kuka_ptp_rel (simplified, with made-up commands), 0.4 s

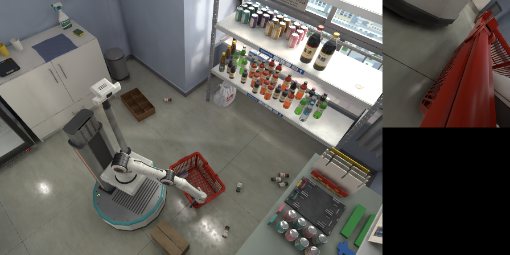R joints -20 109 37 -132 -59 36, 554 253 40, 26 5 -96, -85 48 -20, 59, tips 22 26 176, 34 105 178, 9 106 178, -14 57 86, -30 57 77. Torso joints 202. Base. Camera 865 -508 2333, -26 53 -81, 89 45 1

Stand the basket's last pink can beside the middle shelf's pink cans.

PTP_REL {A1 -0.37, A2 -6.72, A3 9.94, A4 0.71, A5 3.37, A6 -3.16}
GRIP(43.6)
SET_ring({ring_x 0.2, ring_y 0.6, ring_z -3.7})
SET_little({little_x -0.5, little_y 1.0, little_z -3.0})
